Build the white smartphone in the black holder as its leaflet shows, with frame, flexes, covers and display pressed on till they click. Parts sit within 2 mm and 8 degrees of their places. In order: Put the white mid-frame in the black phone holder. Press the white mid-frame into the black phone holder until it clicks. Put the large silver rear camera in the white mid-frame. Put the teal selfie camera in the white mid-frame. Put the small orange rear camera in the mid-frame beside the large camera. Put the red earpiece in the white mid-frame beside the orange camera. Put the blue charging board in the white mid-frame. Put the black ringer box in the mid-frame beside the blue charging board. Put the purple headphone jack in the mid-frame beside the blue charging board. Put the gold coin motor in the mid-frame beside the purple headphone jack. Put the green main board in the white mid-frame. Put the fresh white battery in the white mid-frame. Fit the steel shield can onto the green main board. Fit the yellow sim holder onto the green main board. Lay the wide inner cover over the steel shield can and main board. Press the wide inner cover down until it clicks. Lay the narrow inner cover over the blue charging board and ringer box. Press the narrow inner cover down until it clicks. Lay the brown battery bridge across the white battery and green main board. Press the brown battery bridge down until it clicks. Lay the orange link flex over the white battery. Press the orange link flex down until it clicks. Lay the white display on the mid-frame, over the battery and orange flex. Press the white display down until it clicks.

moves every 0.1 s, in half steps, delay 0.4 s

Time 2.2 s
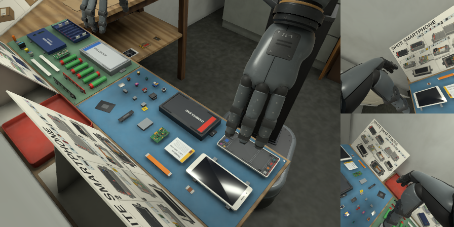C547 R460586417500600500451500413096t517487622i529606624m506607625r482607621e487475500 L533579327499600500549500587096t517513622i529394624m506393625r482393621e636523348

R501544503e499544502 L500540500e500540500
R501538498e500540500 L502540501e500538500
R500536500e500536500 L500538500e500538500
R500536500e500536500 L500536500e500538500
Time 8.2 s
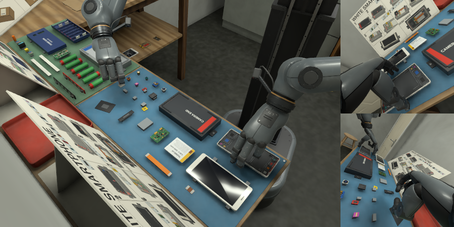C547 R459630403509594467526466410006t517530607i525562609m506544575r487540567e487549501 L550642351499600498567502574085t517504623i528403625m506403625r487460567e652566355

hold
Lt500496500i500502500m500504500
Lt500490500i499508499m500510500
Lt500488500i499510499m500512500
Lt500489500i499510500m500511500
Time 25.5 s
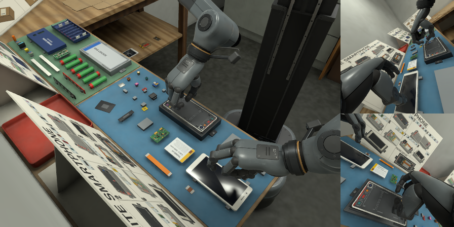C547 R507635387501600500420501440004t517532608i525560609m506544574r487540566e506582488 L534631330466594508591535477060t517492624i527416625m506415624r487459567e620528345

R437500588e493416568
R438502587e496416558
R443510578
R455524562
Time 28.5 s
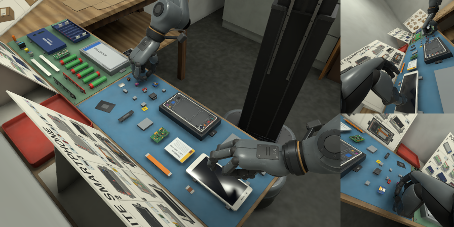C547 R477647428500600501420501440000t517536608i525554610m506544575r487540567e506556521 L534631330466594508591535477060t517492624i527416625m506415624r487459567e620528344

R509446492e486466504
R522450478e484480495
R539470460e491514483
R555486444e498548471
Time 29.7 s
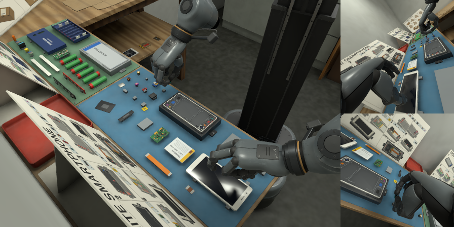C547 R499636407499600501420500441000t517536608i525554610m506544571r487541563e504567511 L534631330466594508591535477060t517492624i527416625m506415624r487459567e620528344

R570498432e530546420
R563504439e530536429
R551514451e528526444
R534524469e520516465
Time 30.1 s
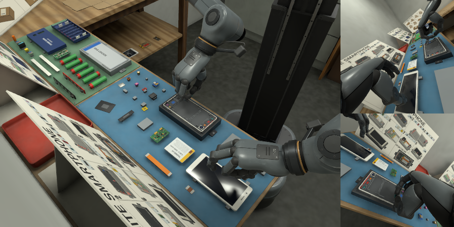C547 R515636392499600501420500441000t517536608i525554610m506544571r487541563e509581495 L534631330466594508591535477060t517492624i527416625m506415624r487459567e620528344

R515528486
R504524498
hold
hold
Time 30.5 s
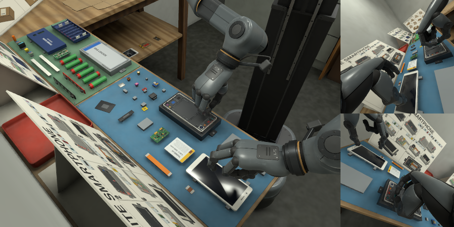C547 R527638380499600501420500440000t517536608i525554610m506544571r487541563e515590480 L534631330466594508591535477060t517492624i527416625m506415624r487459567e620528344

hold
hold
R498504499501502498500
R498510499499504497500
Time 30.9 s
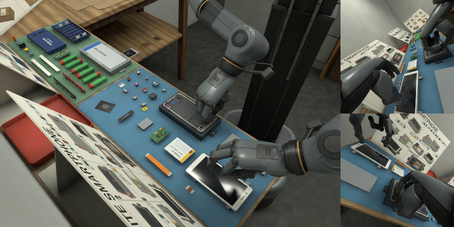C547 R528642379499600501420500440000t517536608i525554610m506544571r487541563e517591478 L534631330466594508591535477060t517492624i527416625m506415624r487459567e620528345

R498510499
R500508500
hold
hold
hold
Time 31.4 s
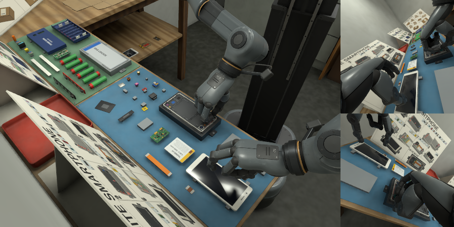C547 R528643379501600501419501442000t517536608i525554610m506544571r487541563e517591478 L534631330466594508591535477060t517492624i527416625m506415624r487459567e620528345

Rt500501500i500499499
Rt501500500i500499500
Rt500499500i500501500
Rt500498500i500502500
Rt500497500i501503500
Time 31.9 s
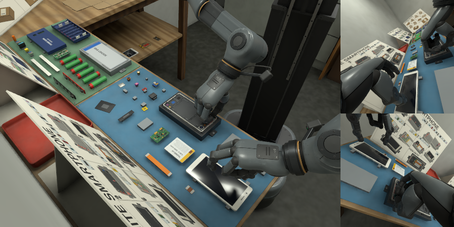C547 R528644378501600500419501442000t517536608i525554610m506544571r487541563e517591478 L534631330466594508591535477060t517492624i527416625m506415624r487459567e620528345

Rt500496500i501504500
Rt500495500i500504500
Rt500495500
hold
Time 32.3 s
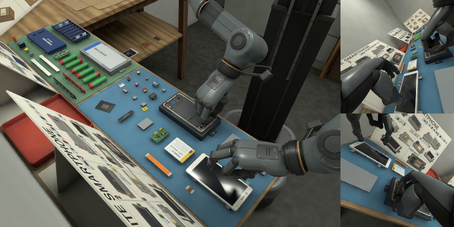C547 R528644378501600500419501442000t517535608i525555610m506544571r487541563e517591478 L534631330466594508591535477060t517492624i527416625m506415624r487459567e620528345

Rt500497500
R500492500t500499500
R499476502t500501500
R488462509t500503500i500501500m500500501r500500501
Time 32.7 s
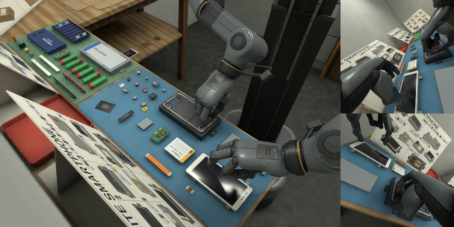C547 R528644378501600500419501442006t517530607i525560610m506544571r487541563e517591478 L534631330466594508591535477060t517492624i527416625m506415624r487459567e620528345

R471458522t500503500m500500502r500499502
R450470538m500500503r500499503e467476541
R430486552i500500499e460464560
R419498559e463454571
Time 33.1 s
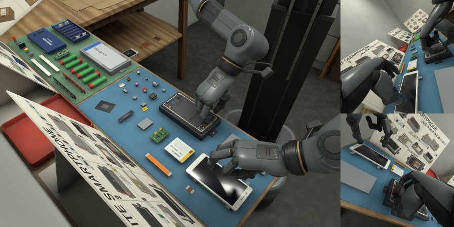C547 R528640379501600500419501442007t517529608i525560610m506544571r487541563e517591478 L534631330466594508591535477060t517492624i527416625m506415624r487459567e620528345

R413500563502498501500m500500501
R412500564
R414500564
R414502564e474432564
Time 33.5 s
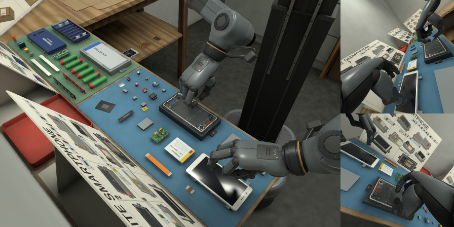C547 R516635388501600500419501442005t517531608i525561609m506544574r487540566e511586487 L534631330466594508591535477060t517492624i527416625m506415624r487459567e620528345

R413502565
R412502564500500500500
R412502564
R413500565e489430540
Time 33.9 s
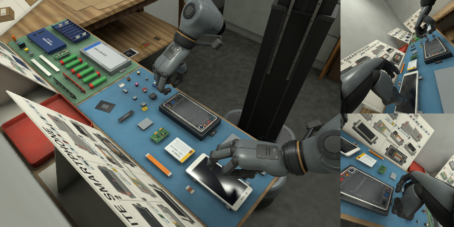C547 R497635401501600501419501441004t517532608i525560609m506544575r487540566e505574503 L534631330466594508591535477060t517492624i527416625m506415624r487459567e620528345

R416500565e488432532
R426510556
R440524544500498500500
R461534528
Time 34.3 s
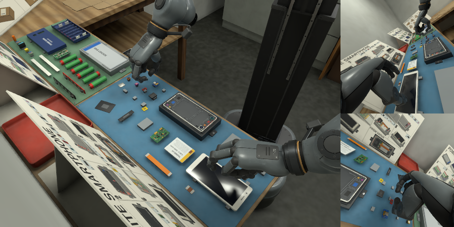C547 R478635415501600501419501441004t517532608i525560609m506544575r487540566e501559514 L534631330466594508591535477060t517492624i527416625m506415624r487459567e620528345

R484536512
R498528503
hold
hold
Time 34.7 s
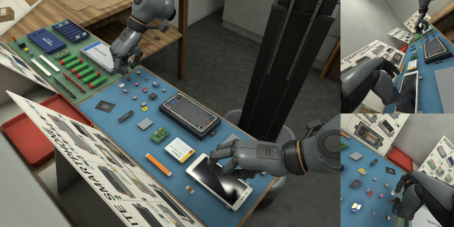C547 R463638426501600500420501440004t517532608i525560609m506544575r487540566e500548519 L534631330466594508591535477060t517492624i527416625m506415624r487459567e620528344

R500500500
R500502500
hold
R500504500
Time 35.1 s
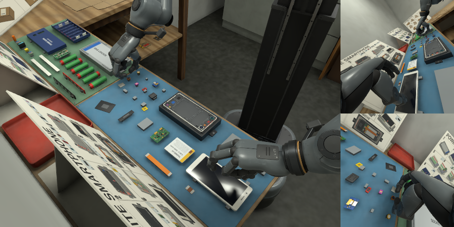C547 R462643427501600500420501440004t517532608i525560609m506544575r487540566e501552519 L534631330466594508591535477060t517492624i527416625m506415624r487459567e620528344

R500514500
R502520501501502503500
R502518501
R500512500500500500500
R500506500
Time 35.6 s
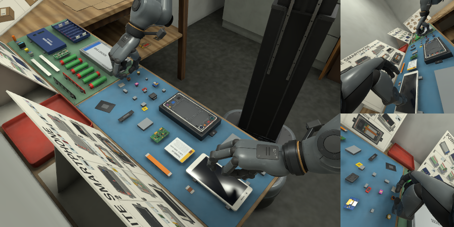C547 R462643427501600500420501440004t517532608i525560609m506544575r487540566e501552519 L534631330466594508591535477060t517492624i527416625m506415624r487459567e620528344

R500502500
hold
hold
hold
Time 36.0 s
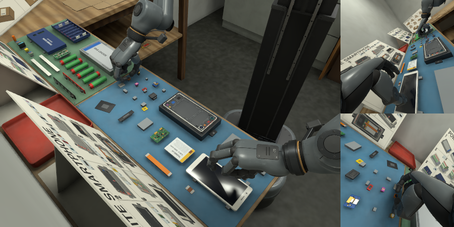C547 R462647427500600501419500441004t517532608i525560609m506544575r487540566e503556518 L534631330466594508591535477060t517492624i527416625m506415624r487459567e620528344

R500498500
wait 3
Rt500505500i499495500
hold
hold
Rt500503500i499495500
Rt501499499i500499499
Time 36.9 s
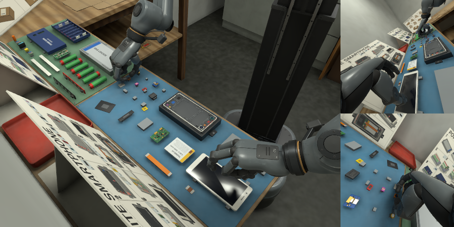C547 R462647427500600501419501441004t517532608i525560609m506544575r487540566e503556518 L534631330466594508591535477060t517492624i527416625m506415624r487459567e620528344

Rt501500499i500499499m500500498r500500499
R502492501m500500497r500501498
R502478501t500503499i500498499
R504460498m500500498r500501498e488468505
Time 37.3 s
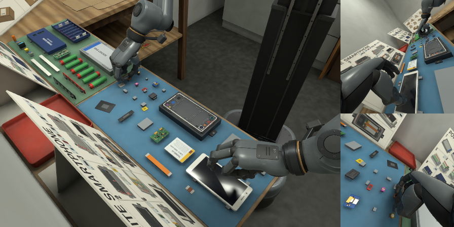C547 R462647427500600501419501441000t517535608i525556609m506544575r487540566e503556518 L534631330466594508591535477060t517492624i527416625m506415624r487459567e620528344

R509446492r500500498e484458504
R524450479m500500499e485472498
R544472461m500500499e493506489
R557488445e497536477
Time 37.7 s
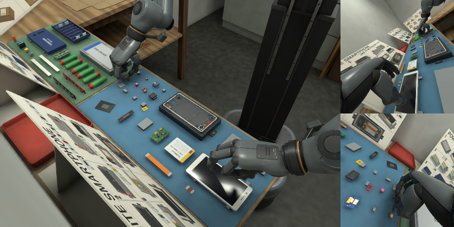C547 R462645427500600501419500441000t517535607i525556609m506544572r487541565e502554519 L534631330466594508591535477060t517492624i527416625m506415624r487459567e620528344

R567496437e501552470
R573498434e503560463
R575498430e507564456
R577498431e509566449
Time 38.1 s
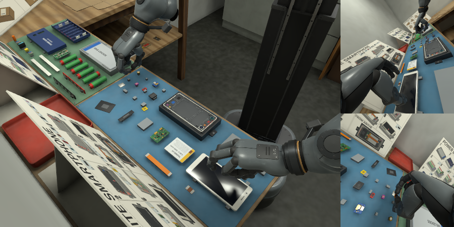C547 R467636423500600501419500441000t517535608i525556609m506544571r487541563e500550519 L534631330466594508591535477060t517492624i527416625m506415624r487459567e620528345

R576498433e512564444
R574500432e515562439
R574500432e519558435
R576498433e521554431
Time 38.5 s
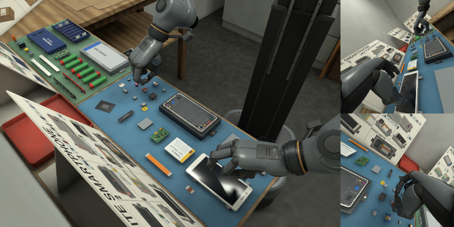C547 R482636409500600501419501441000t517535608i525556609m506544571r487541563e501563510 L534631330466594508591535477060t517492624i527416625m506415624r487459567e620528344

R576498433e523550428
R574500432e527546426
R573500434e530540425
R564504442e529530434
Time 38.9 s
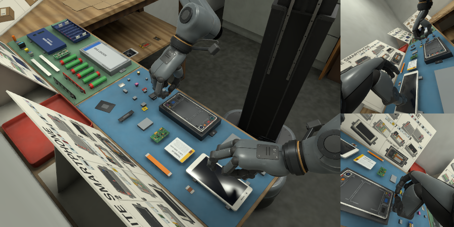C547 R499636394500600501419501441000t517535608i525556609m506544571r487541563e504576497 L534631330466594508591535477060t517492624i527416625m506415624r487459567e620528344

R551514456e525522450
R533524471
R514528487498500499500
R504522498
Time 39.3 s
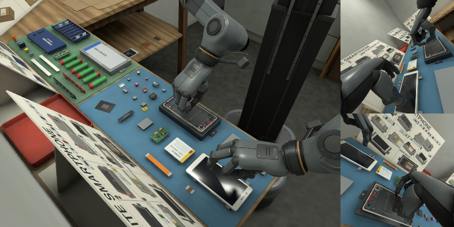C547 R515636380500600501419501441000t517535608i525556609m506544571r487541563e510586481 L534631330466594508591535477060t517492624i527416625m506415624r487459567e620528345

hold
R500502500
R500500500
hold
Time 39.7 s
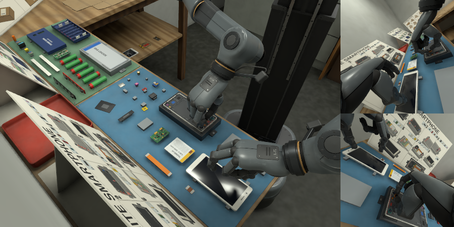C547 R522640372500600501419501441000t517535608i525556609m506544571r487541563e514590473 L534631330466594508591535477060t517492624i527416625m506415624r487459567e620528345

R500502500
R500506500
R500508500
R500506500
R500504500
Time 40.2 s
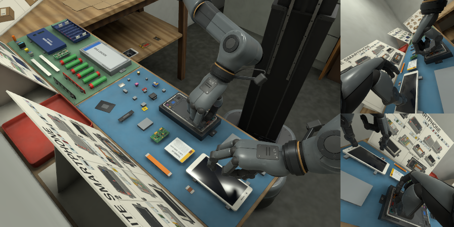C547 R522641372500600501419501441000t517535608i525556609m506544571r487541563e514590473 L534631330466594508591535477060t517492624i527416625m506415624r487459567e620528344

hold
R500502500
hold
hold
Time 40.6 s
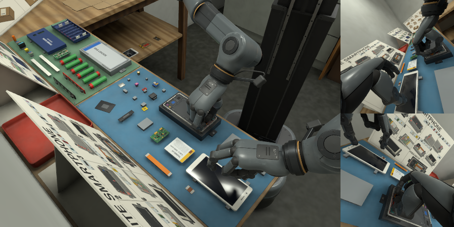C547 R522643372500600501419501441000t517535608i525556609m506544571r487541563e515590473 L534631330466594508591535477060t517492624i527416625m506415624r487459567e620528344

hold
Rt501501499
Rt500501500i500499500
Rt500499500i500501500
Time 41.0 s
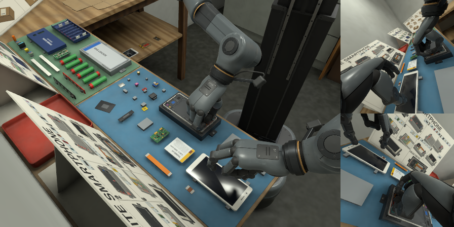C547 R522643372500600501419501441000t517535608i525556609m506544571r487541563e515590473 L534631330466594508591535477060t517492624i527416625m506415624r487459567e620528344

Rt500499500i500502500
Rt500498500i500503500
Rt500497500i500503500
Rt500498500
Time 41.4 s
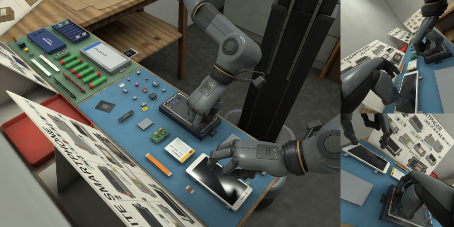C547 R522643372500600501419501441000t517535608i525556609m506544571r487541563e515590473 L534631330466594508591535477060t517492624i527416625m506415624r487459567e620528344

Ri500502500
R500498500
R500484500500502500500
R495470504500504500500m500500501r500500501
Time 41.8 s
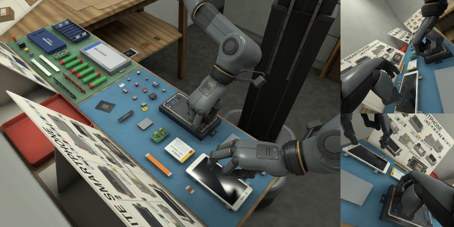C547 R522643372500600501419501441002t517533608i525558609m506544571r487541563e515590473 L534631330466594508591535477060t517492624i527416625m506415624r487459567e620528345

R483464518500510500500m500500503r500500502
R464466534500518500500r500500503
R447480552500522500500m500500503e488488541
R433492563500526500500t501503500i500498500m500500502r500500502e485484554
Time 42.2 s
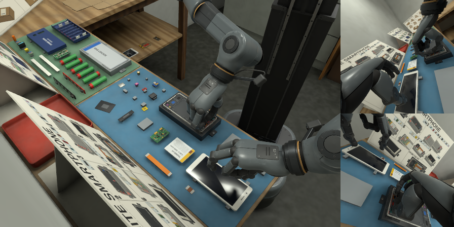C547 R522641372500600500419501441004t517532608i525560609m506544571r487541563e515590473 L534631330466594508591535477060t517492624i527416625m506415624r487459567e620528345

R428500569502528501500t501505500i500495500e489482558
R426500572502528501500e494480559
R426500572500528500500t500504500i500495500e495478560
R426500572500528500500t500503500i500495500e497478556
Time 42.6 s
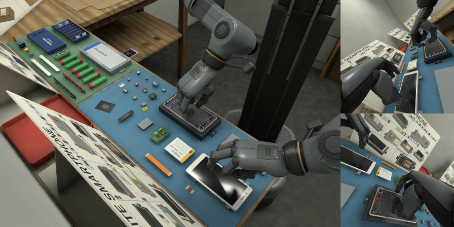C547 R514635381501600500412501453004t517532608i525560609m506544574r487541566e513589479 L534631330466594508591535477060t517492624i527416625m506415624r487459567e620528345

R426502572502528501500t500503500i500495500e499478553
R426502572502528501500t500503500e501478547
R431502566502526501500t500504500e501478542
R438506559502524501500t500501499i500498499
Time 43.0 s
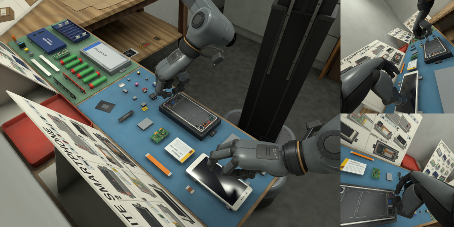C547 R498635396501600500404501472000t518537608i525554609m506544575r487541566e511584492 L534631330466594508591535477060t517492624i527416625m506415624r487459567e620528345

R455524541502520501500t500501499i500497499m500500498r500500498
R473542526502518501500t500501499m500500497
R489544512499512502500i500498499r500500497
R499534502499508502500m500500498
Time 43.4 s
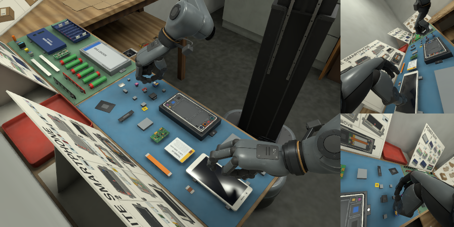C547 R482636411501600500400501492000t517540608i524551609m506544575r487541566e511579503 L534631330466594508591535477060t517492624i527416625m506415624r487459567e620528344

R501518498m500500498
R501506498r500500499
hold
hold
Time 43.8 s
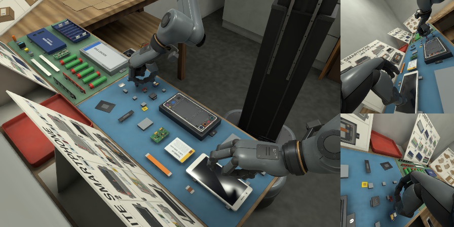C547 R477643416501600500400501503000t517539608i524550609m506544572r487541564e514580505 L534631330466594508591535477060t517492624i527416625m506415624r487459567e620528345

R502510501
R502520501
R500520500
R500514500
R500510500
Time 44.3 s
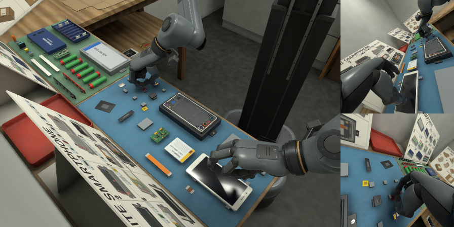C547 R477645416500600500400500505000t517539608i524550609m506544570r487541563e515581504 L534631330466594508591535477060t517492624i527416625m506415624r487459567e620528345

hold
R495504501e490494501
R487504502e488492500
R482504503e493496500
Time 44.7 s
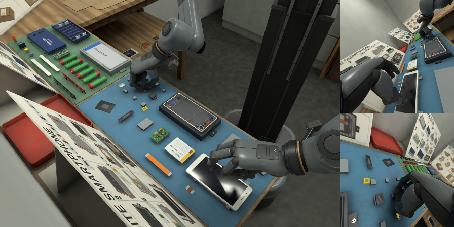C547 R477649416500600500400500505000t517539608i524550609m506544570r487541563e515582503 L534631330466594508591535477060t517492624i527416625m506415624r487459567e620528345

R483502502
R489496503
R496488502501496498500
R500486500500484500500t500499500i500502500m500500501r500500501
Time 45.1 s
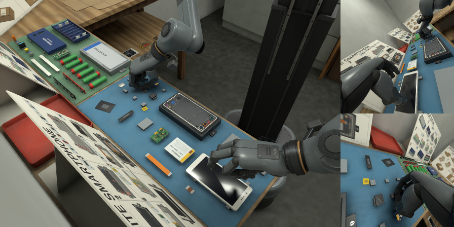C547 R476649416500600500400500504000t517539607i524550609m506544570r487541563e514581503 L534631330466594508591535477060t517492624i527416625m506415624r487459567e620528345

R500488500500472500500t501494500i501509500m500500503r500500503
R500492500500464500500t500490501i501512500m500500504r500500504
R500492500500462500500t500491500i501511500
R500494500500464500500m500500502
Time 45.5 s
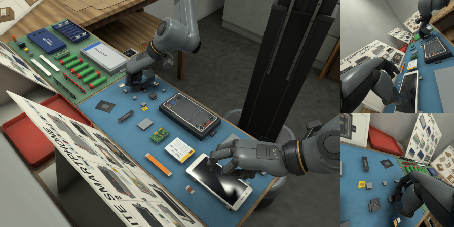C547 R474648417501600500400501503000t517539608i524550609m506544570r487541563e513580503 L534631330466594508591535477060t517492624i527416625m506415624r487459567e620528344

R498492499498464499500e476460521
R500492500498462499500e475456520
R500494500500462500500e477458516
R499494497500464500500
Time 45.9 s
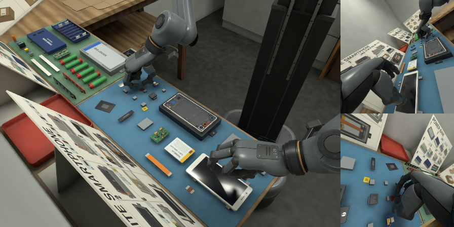C547 R474646417500600501402501479005t517531608i525561609m506544574r487541566e510574508 L534631330466594508591535477060t517492624i527416625m506415624r487459567e620528344

R499494497498466499500
R500496500498478499500
hold
hold
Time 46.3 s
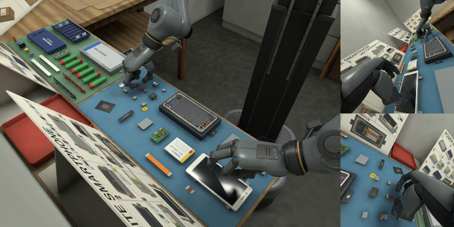C547 R473644416500600501412501453009t517529608i525564609m506544575r487541567e505566513 L534631330466594508591535477060t517492624i527416625m506415624r487459567e620528344

hold
R503512499
R504524500500502500500
R503526499
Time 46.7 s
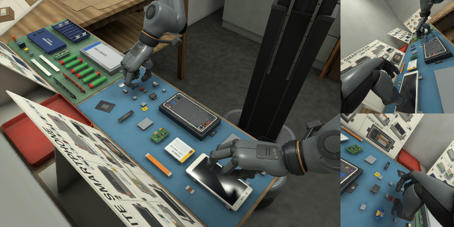C547 R473644416501600500421501439009t517529608i525564609m506544575r487541567e502560514 L534631330466594508591535477060t517492624i527416625m506415624r487459567e620528345

R501522498
R503514499
hold
hold
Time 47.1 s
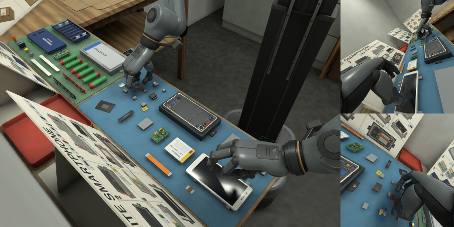C547 R474647416501600501420501440009t517529608i525564609m506544575r487541567e503562514 L534631330466594508591535477060t517492624i527416625m506415624r487459567e620528345

hold
Rt500505500i499495500
hold
hold
Rt500503500i499495500
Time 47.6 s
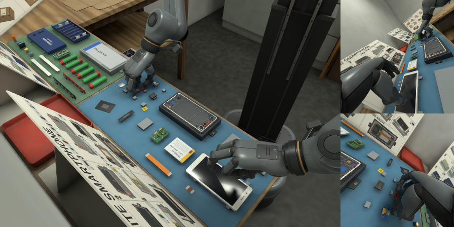C547 R474649416501600500420501440009t517529608i525564609m506544575r487541567e504565513 L534631330466594508591535477060t517492624i527416625m506415624r487459567e620528345

Rt501497500i500497500
Rt501498499i500499499m500500499r500500499
R499492502t501499499m500500498r500500498
R499476502t500503499i500498499m500500497r500500497
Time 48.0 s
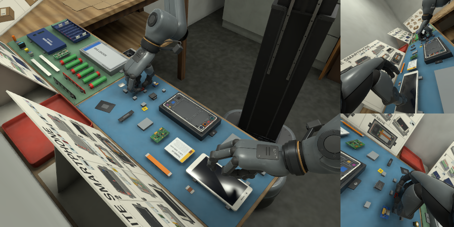C547 R474649416501600500420501440002t517533608i525559609m506544575r487541567e504565513 L534631330466594508591535477060t517492624i527416625m506415624r487459567e620528345

R501454498m500500497e484470507
R506438494t500503501i500499501m500500502r500499502e479462509
R523442481t500504501i500496501e484480500
R546464464t500504501i500496501e495512485
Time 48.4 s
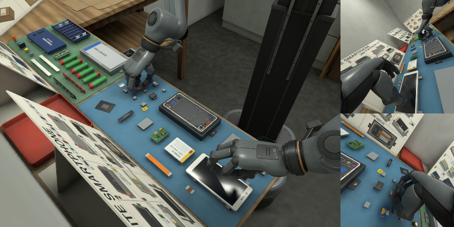C547 R474648416501600500420501440003t518532607i525557608m506544574r487541565e504564513 L534631330466594508591535477060t517492624i527416625m506415624r487459567e620528345

R565484448t500504500i500495500e505542468
R574494441t500504500e509556457
R550498462t500505500e506538469
Rt500500499i500499499
